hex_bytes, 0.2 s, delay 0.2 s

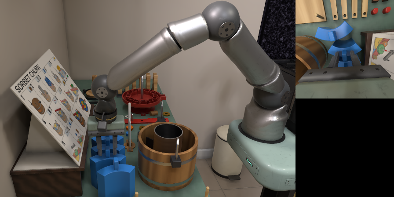R -116 498 670, 0 100 0, -99 0 -13, 36. Base. Camera 632, 1 41 91, 100 -3 0

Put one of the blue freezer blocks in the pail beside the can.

8008007F9800800800FB9800800800
